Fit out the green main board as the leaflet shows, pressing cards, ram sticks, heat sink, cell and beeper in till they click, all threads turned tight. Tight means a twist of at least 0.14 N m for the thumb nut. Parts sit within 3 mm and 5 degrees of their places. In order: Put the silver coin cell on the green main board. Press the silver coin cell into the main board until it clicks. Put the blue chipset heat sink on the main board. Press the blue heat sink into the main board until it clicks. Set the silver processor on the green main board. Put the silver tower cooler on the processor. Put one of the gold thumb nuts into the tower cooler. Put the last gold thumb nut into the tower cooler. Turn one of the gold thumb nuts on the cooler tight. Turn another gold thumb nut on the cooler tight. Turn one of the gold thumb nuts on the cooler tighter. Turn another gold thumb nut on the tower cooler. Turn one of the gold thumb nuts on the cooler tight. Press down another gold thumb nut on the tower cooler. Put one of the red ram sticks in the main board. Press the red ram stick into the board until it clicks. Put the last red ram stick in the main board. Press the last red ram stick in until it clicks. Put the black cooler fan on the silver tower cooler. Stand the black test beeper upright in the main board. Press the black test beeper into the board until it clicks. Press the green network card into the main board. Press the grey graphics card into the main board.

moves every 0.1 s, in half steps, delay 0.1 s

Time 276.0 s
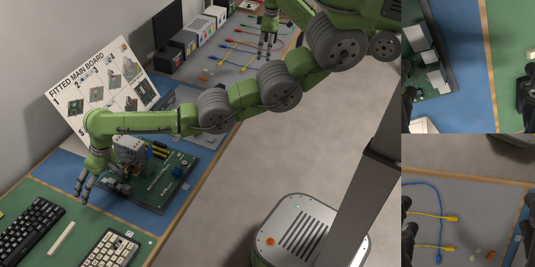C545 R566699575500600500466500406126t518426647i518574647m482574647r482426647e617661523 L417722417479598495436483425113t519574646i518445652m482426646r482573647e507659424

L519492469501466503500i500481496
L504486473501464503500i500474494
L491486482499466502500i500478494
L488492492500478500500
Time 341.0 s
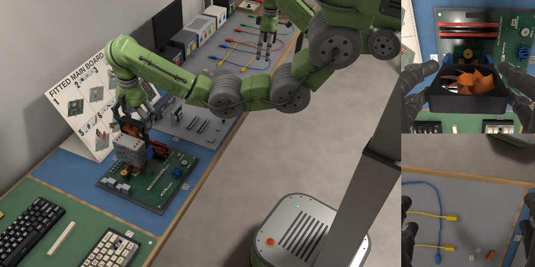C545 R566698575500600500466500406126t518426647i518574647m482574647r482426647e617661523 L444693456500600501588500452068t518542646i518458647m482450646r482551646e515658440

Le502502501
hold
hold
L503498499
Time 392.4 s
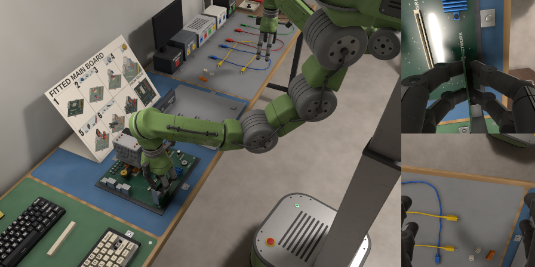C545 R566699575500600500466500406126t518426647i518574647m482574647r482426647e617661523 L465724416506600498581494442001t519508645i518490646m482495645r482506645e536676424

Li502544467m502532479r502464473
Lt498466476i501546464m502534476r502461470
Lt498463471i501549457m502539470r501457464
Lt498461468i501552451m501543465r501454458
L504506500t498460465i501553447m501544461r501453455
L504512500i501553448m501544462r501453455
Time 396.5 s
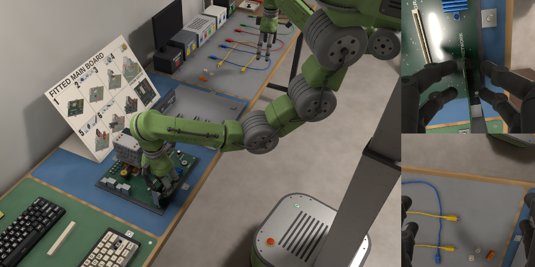C545 R566699575500600500466500406126t518426647i518574647m482574647r482426647e617661523 L465725416506600498581494442026t519521647i518479647m482479646r482522646e536677424

L503480499
L507468503
L514458509
L525456523
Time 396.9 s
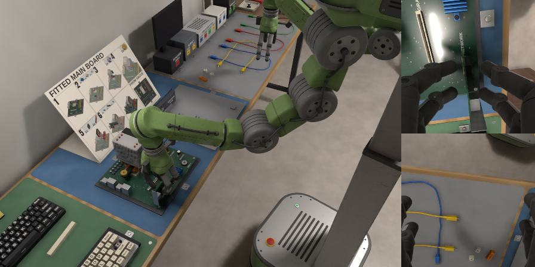C545 R566699575500600500466500406126t518426647i518574647m482574647r482426647e617661523 L465720417506600498581494442026t519521647i518479647m482479646r482521646e537675425

L534458541501498503500t500501500i500499500m500499500r500501500
L538464565503496504500
L538472582503496504500i500498500m500498500
L533480598503496504500
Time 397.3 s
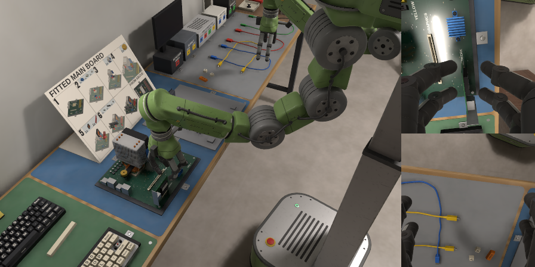C545 R566699575500600500466500406126t518426647i518574647m482574647r482426647e617661523 L473711430503600499582497443028t519522647i518479647m482478646r482522646e544674429

L523486604503496504500
L515490609505496504500
L507494610505496504500t500501500r500501500
L503496610505496504500
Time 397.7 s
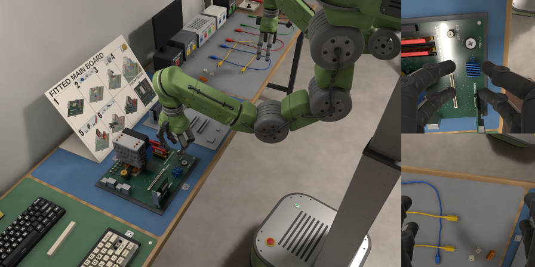C545 R566699575500600500466500406126t518426647i518574647m482574647r482426647e617661523 L476709450500600501584500445029t519522647i518477647m482477646r482522646e546675435

L498498610505496504500
L495500608504496506500
L491502607504496506500t500501500i500499500m500499500r500501500
L486504609505496504500
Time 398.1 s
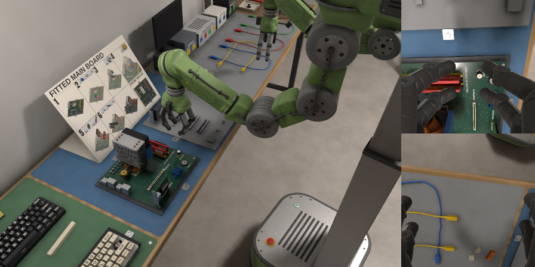C545 R566699575500600500466500406126t518426647i518574647m482574647r482426647e617661523 L475710474496600502585504448030t519523647i518477647m482477646r482523646e541677444

L482506607505496504500
L479508605504498506500
L475510603504498506500i500499500m500499500
L470512601505496507500
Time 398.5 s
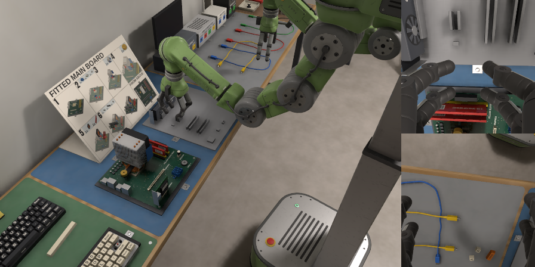C545 R566699575500600500466500406126t518426647i518574647m482574647r482426647e617661523 L470712500493600503586508450031t519524647i518476647m482476646r482524647e534674456

L465514596505496507500
L462516584504496506500
L464516571505498504500
L473512547
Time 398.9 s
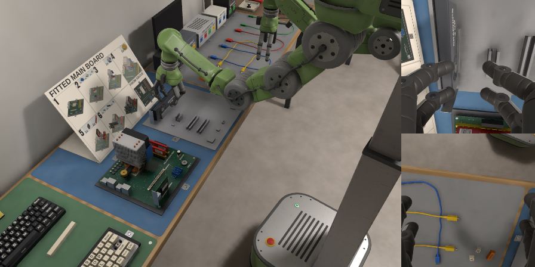C545 R566699575500600500466500406126t518426647i518574647m482574647r482426647e617661523 L462716519490599505587511453032t519524647i518476647m482476646r482524647e527665467

L483506525503500504500
L491502509
hold
hold
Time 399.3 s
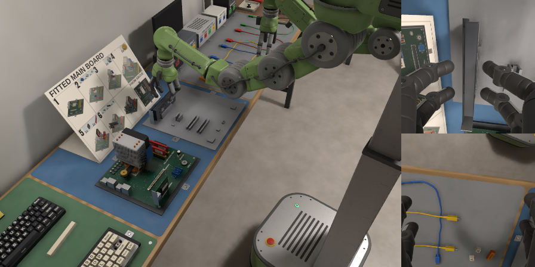C545 R566699575500600500466500406126t518426647i518574647m482574647r482426647e618661523 L460717523489599505587512453032t519524647i518476647m482476646r482524647e525663469

hold
hold
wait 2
L499498497
hold
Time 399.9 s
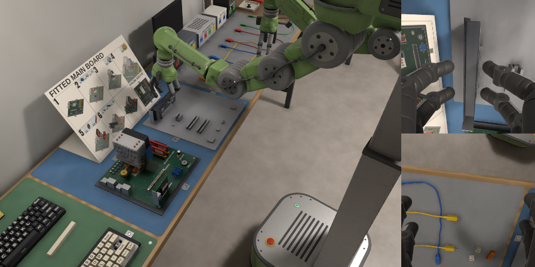C545 R566699575500600500466500406126t518426647i518574647m482574647r482426647e617661523 L460717523489599506587513453032t519524647i518476647m482476646r482524647e525663469

hold
hold
L504506497
L504514495502500501500
L506524496
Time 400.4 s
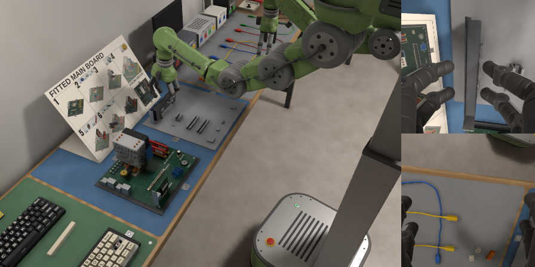C545 R566699575500600500466500406126t518426647i518574647m482574647r482426647e617661523 L460718522488599506587513453032t519524647i518476647m482476646r482524647e526663468

L504528497503500499500
L504524497
L502516496
hold
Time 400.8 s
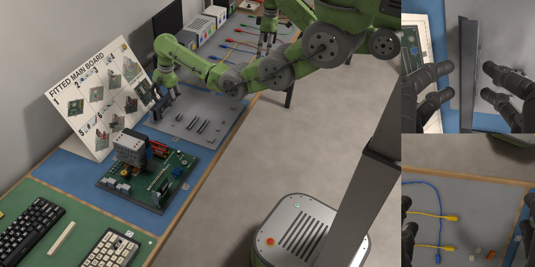C545 R566699575500600500466500406126t518426647i518574647m482574647r482426647e617661523 L460723522489599507587513453032t519524647i518476647m482476646r482524647e526664468

hold
hold
Lt500495500i500506500m500505500r500495500
hold
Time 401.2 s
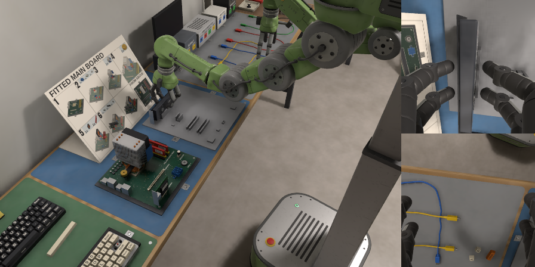C545 R566699575500600500466500406126t518426647i518574647m482574647r482426647e617661523 L460724522489599507587513453030t519523647i518477647m482476646r482523647e526665468

Lt500495500r500495500
Lt500495500i500506500m500505500r500495500
Lt500495500i500506500m500504500r500495500
Lt500495500i500506500m500504500r500495500
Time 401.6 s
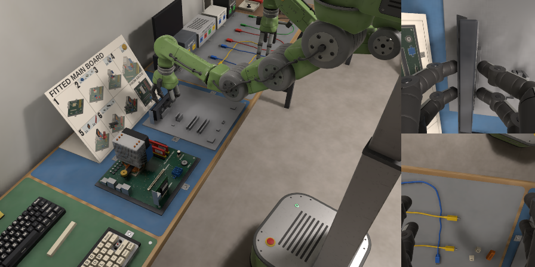C545 R566699575500600500466500406126t518426647i518574647m482574647r482426647e617661523 L460724522489599507587513453017t519516647i518483647m482482647r482516647e526665468

Li500500499m500505500r500495500
Lt500498499i500504498m500502499r500498499
Lt500482491i500528486m500525488r500476488
Lt500467480i500547468m500544470r500457470
Lt500459469i500555451m500553454r500448453
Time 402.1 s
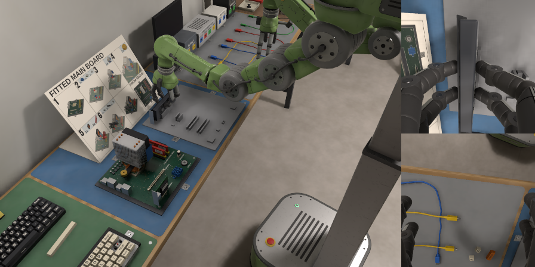C545 R566699575500600500466500406126t518426647i518574647m482574647r482426647e617661523 L460724522489599507587513453013t519514646i518485646m482485646r482514646e526665468

hold
L503494499t499461471i500554452r500449455
L503490499
L501480498r500450456
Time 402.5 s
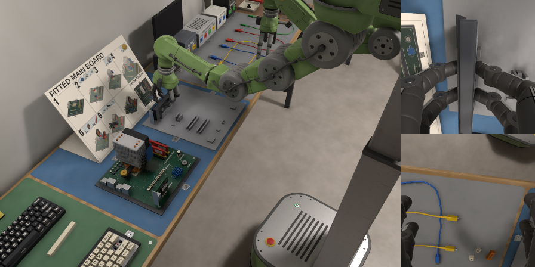C545 R566699575500600500466500406126t518426647i518574647m482574647r482426647e617661523 L460723522489599507587513453011t518512645i518485646m482485645r482513645e526665468

L501468498
L501462498
L501466498
L500476500
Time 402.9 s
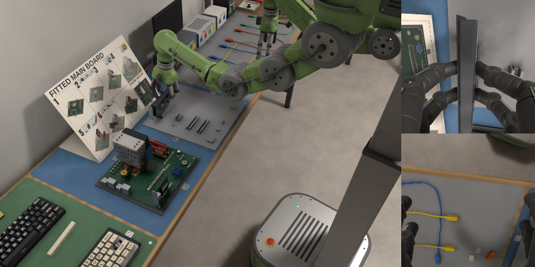C545 R566699575500600500466500406126t518426647i518574647m482574647r482426647e617661523 L460717522489599507587513453011t518512645i518485646m482485645r482513645e526664468

L503490499
L503496499
hold
hold
L511488490
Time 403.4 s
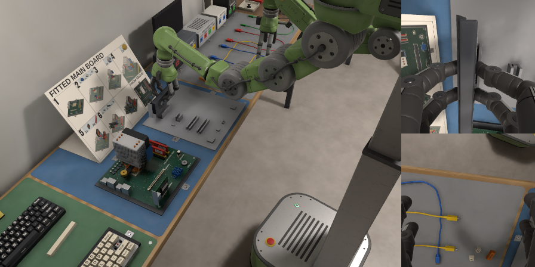C545 R566699575500600500466500406126t518426647i518574647m482574647r482426647e617661523 L460716522489599507587513453011t518512645i518485646m482485645r482513645e526663468

L518476480
L529460463
L536448444
L538444425
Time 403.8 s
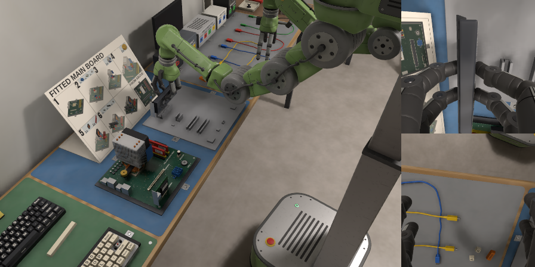C545 R566699575500600500466500406126t518426647i518574647m482574647r482426647e618661523 L465709515488599508587514453011t518512645i518485646m482485645r482513645e530669463

L538448412498500499500
L531458402
L525464397
L520472392
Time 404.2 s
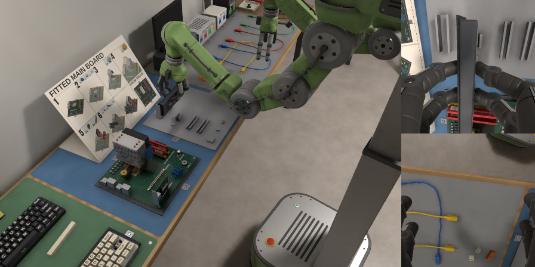C545 R566699575500600500466500406126t518426647i518574647m482574647r482426647e617661523 L472700495488599508587514453011t518512645i518485646m482485645r482513645e536674452

L516478388496500498500
L510484385
L508488386
L503496386
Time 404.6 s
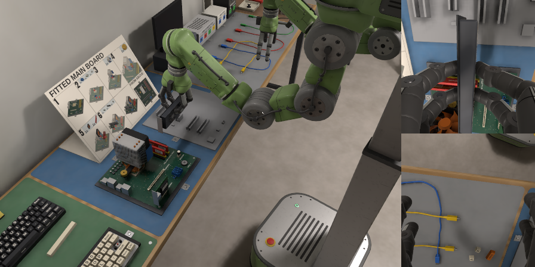C545 R566699575500600500466500406126t518426647i518574647m482574647r482426647e617661523 L474696471489599507587513453011t518512645i518485646m482485645r482513645e544671440

L497502386496498498500
L492510387
L486518389
L478528397
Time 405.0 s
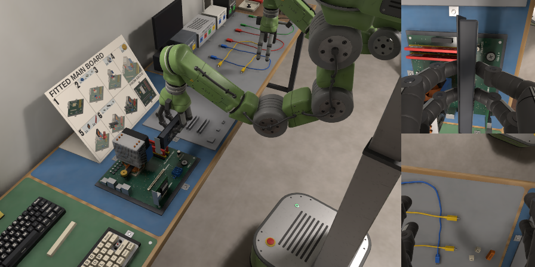C545 R566699575500600500466500406126t518426647i518574647m482574647r482426647e617661523 L472698447489599506588512453011t518512645i518485646m482485645r482513645e547672432

L472538411
L465548430
L461554452
L466552477
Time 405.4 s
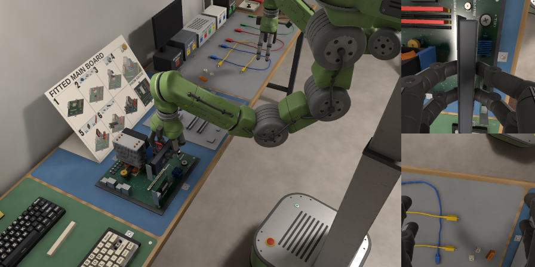C545 R566699575500600500466500406126t518426647i518574647m482574647r482426647e617661523 L465709432490599506588512453011t518512645i518485646m482485645r482513645e542677428

L477544493
L487530500
L496516500
L502506501
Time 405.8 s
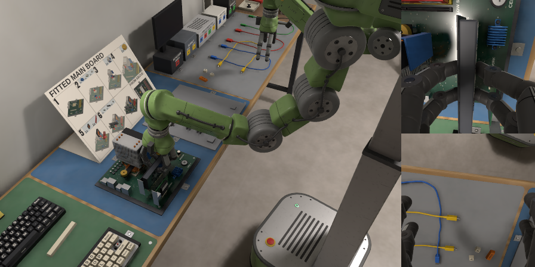C545 R566699575500600500466500406126t518426647i518574647m482574647r482426647e617661523 L461716431490599506588511453011t518512645i518485646m482485645r482513645e540679428

hold
hold
L502496501
hold
Le506462501
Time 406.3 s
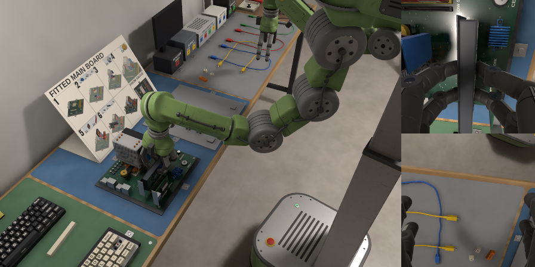C545 R566699575500600500466500406126t518426647i518574647m482574647r482426647e617661523 L461717431490599505588512453011t518512645i518485646m482485645r482513645e541679428

hold
L504496500
Lt501462472i499554452m499552454r499450457e508462502
hold
L502496501
hold
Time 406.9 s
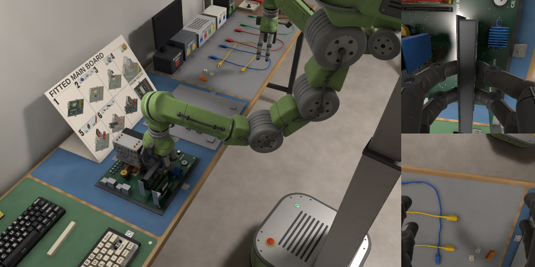C545 R566699575500600500466500406126t518426647i518574647m482574647r482426647e617661523 L461717431490599505588512453011t519512645i518485646m482486645r482513645e541679428

L502498501498500499500
L500504500497500496500
L498510499497500496500
L500518500
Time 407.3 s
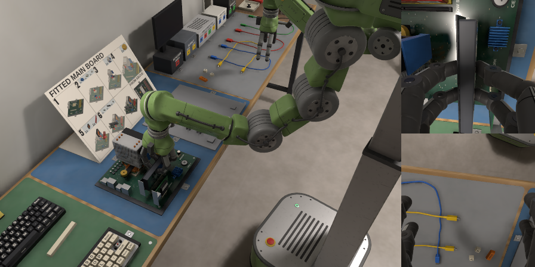C545 R566699575500600500466500406126t518426647i518574647m482574647r482426647e617661523 L461718431491600504588509453011t519512645i518485646m482486645r482513645e540679428

L503518499
L503510499500500500500
L503504499
hold
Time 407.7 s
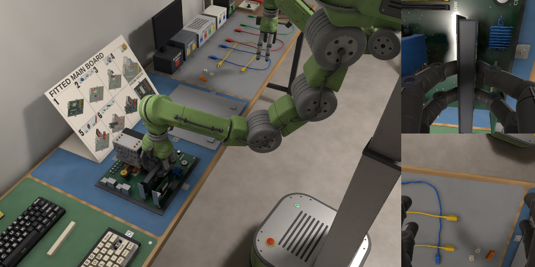C545 R566699575500600500466500406126t518426647i518574647m482574647r482426647e617661523 L461721431492600504588509453011t519512645i518485646m482485645r482513645e540679428

hold
L504510500
L506520501
L509532500
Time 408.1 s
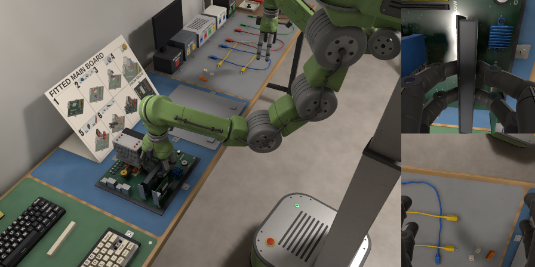C545 R566699575500600500466500406126t518426647i518574647m482574647r482426647e617661523 L461721431491600504588510453011t519512645i518485646m482485645r482513645e540680428

L511544501t499461471i500554453m500551455r500449455
L511552501
L513558500
L513560500
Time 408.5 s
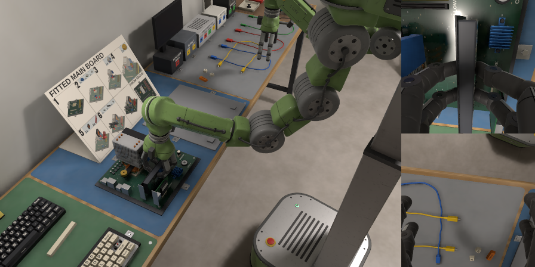C545 R567698575500600500466500406126t518426647i518574647m482574647r482426647e617661523 L461722431489599504588512453011t519511644i518485645m482485645r482512644e541680428

Lt500463473i500554454m500552456r500451457
L492504498501500498500
R492500498
hold
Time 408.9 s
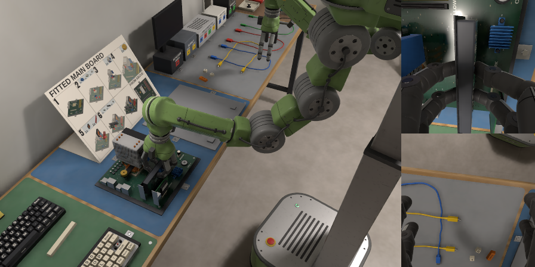C545 R566699575500600500466500406126t518426647i518574647m482574647r482426647e617661523 L461721431490599505588511453011t519513644i518486645m482486645r482513644e541680428

hold
hold
L498506499
L498504499
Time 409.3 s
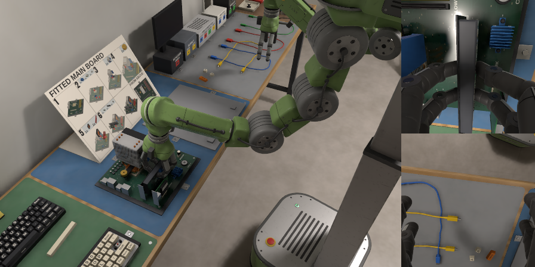C545 R567699575500600500466500406126t518426647i518574647m482574647r482426647e617661523 L461721431490599505588511453011t519512644i518485645m482486645r482513644e541680428

L501502498
L501502498499500502500
L503500499
L501498498
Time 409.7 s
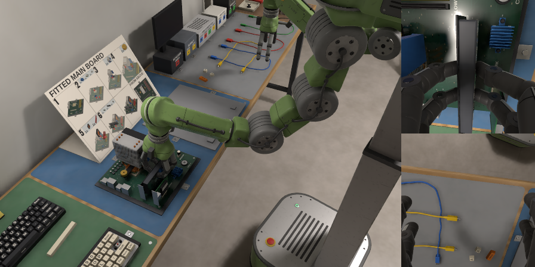C545 R566699575500600500466500406126t518426647i518574647m482574647r482426647e617661523 L461721431489599505588511453011t519512644i518485645m482485645r482512644e541680428

L500494500498500499500
L499490502497500496500
L499486502498500499500
hold
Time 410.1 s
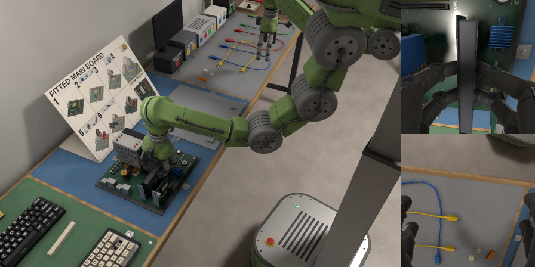C545 R566699575500600500466500406126t518426647i518574647m482574647r482426647e617661523 L461721431492600504588509453011t519512644i518485645m482486645r482513645e540680428

L500486500
hold
hold
L500492500
L500498500t500469481i500545469m500543470r500457470
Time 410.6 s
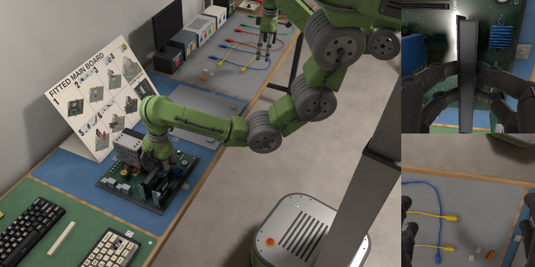C545 R566699575500600500466500406126t518426647i518574647m482574647r482426647e617661523 L461721431491600504588510453011t519513644i518485645m482486645r482513645e541680428

Lt500489495i500518493m500517493r500483493
Lt500501500i500500501m500500501r500500501
Lt500501500i500499500m500499500r500501500
Lt500501499i500498499m500498499r500500499
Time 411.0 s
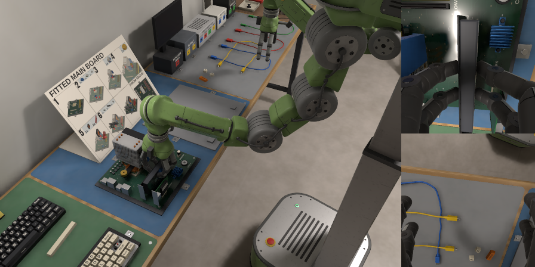C545 R566699575500600500466500406126t518426647i518574647m482574647r482426647e617661523 L460721431491599503588510453016t519516645i518484646m482484646r482516646e540680428

Lt500500499i500498499m500498499r500500499
Lt500500499
Lr500499499
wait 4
L501500498t500499500
Lr500498499
L502500501
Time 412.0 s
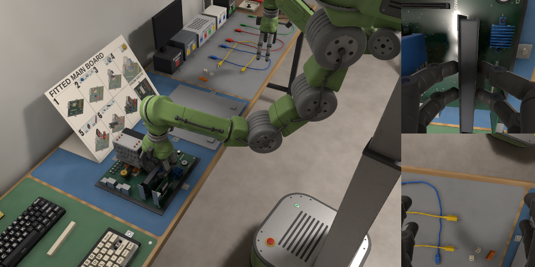C545 R566699575500600500466500406126t518426647i518574647m482574647r482426647e617661523 L460721431491600503588510453018t519517644i518482645m482482645r482517645e540680428

L502500501
Lr500498500
L503498499
L503492499
L503484499
L505466498
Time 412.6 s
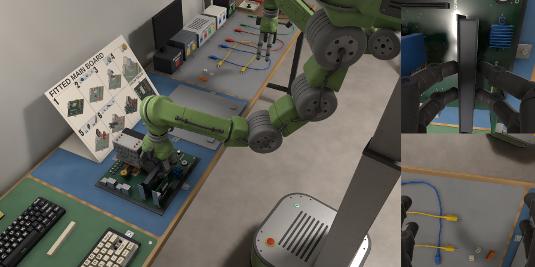C545 R566699575500600500466500406126t518426647i518574647m482574647r482426647e617661523 L460720431491600503588510453018t519516645i518482645m482482645r482516645e540680428

L508450497t500501500r500499500
L513432495t499500500
L520420494502500501500t500504501i500496501m500497501r500506501
L533412496504500506500t500508501i500492501m500492501r500510501
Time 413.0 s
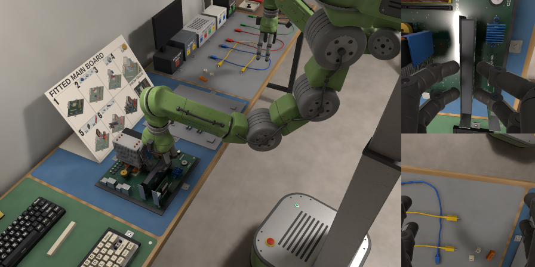C545 R566699575500600500466500406126t518426647i518574647m482574647r482426647e617661523 L462709430490599504588511453019t519517645i518482645m482482645r482515645e540676428

L547408498506500510500t500505502i500496501m500495501r500507501
L557408501507500514500t500509502i500492501m500492501r500509501
L561412502507500517500t500504500i500497500m500497500r500504500
L549432504509500513500t500509500i500492500m500492500r500509500
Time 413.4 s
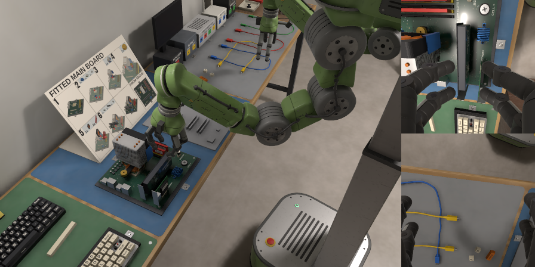C545 R566699575500600500466500406126t518426647i518574647m482574647r482426647e617661523 L472690430481598508586521454035t519525647i518475647m482475647r482525647e551669427

L534456503507500508500t500511500i500488500m500488500r500512500
L515480501t500510500
L504494500
Le520474501
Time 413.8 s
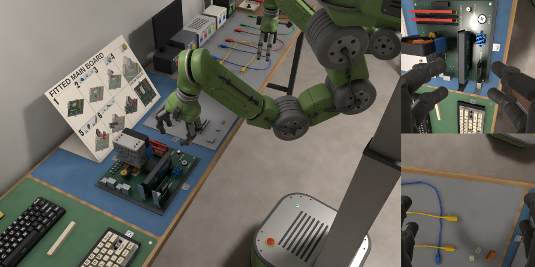C545 R566699575500600500466500406126t518426647i518574647m482574647r482426647e617661523 L477681431475596512585527455057t519537647i518464647m482464647r482536647e555666427

Le520476501
hold
hold
hold
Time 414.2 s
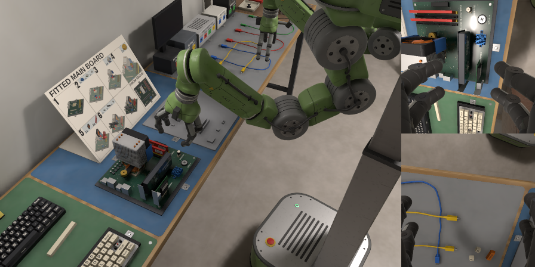C545 R566699575500600500466500406126t518426647i518574647m482574647r482426647e617661523 L477681431476596512585527455060t519538646i518462647m482462647r482538647e555666427

hold
hold
hold
hold
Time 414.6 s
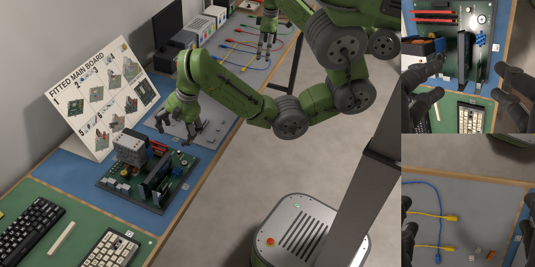C545 R566699575500600500466500406126t518426647i518574647m482574647r482426647e617661523 L477681431476596512585527455060t519538646i518462647m482462647r482538647e555666427

hold
hold
hold
hold
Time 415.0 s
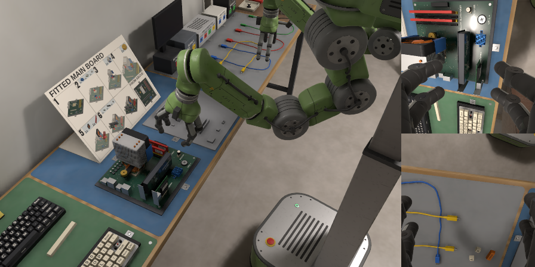C545 R566699575500600500466500406126t518426647i518574647m482574647r482426647e617661523 L477681431476596512585527455060t519538646i518462647m482462647r482538647e555666427

done
